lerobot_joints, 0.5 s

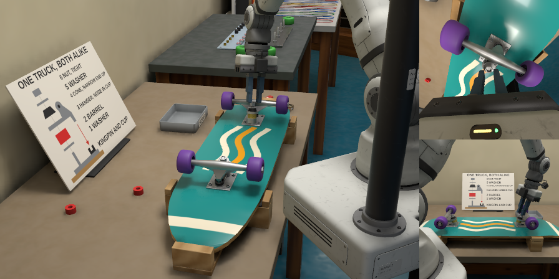R joints -2 35 102 12 54 1, 556 54 968, -19 17 -97, -15 -98 -14, 18. Torso joints 553. Base. Camera -651 718 1489, 83 -36 -43, -41 -91 -3
{"j1.pos": -1.8, "j2.pos": 34.9, "j3.pos": 102.4, "j4.pos": 12.4, "j5.pos": 54.2, "j6.pos": 1.2, "grip.pos": 16, "t1.pos": 553.1, "forward.pos": 0.0, "left.pos": 0.0, "turn_left.pos": 0.0}

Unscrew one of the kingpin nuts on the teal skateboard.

{"j1.pos": -2.4, "j2.pos": 35.3, "j3.pos": 101.6, "j4.pos": 12.3, "j5.pos": 54.4, "j6.pos": 58.3, "grip.pos": 16, "t1.pos": 553.1, "forward.pos": 0.3, "left.pos": 0.0, "turn_left.pos": 0.0}
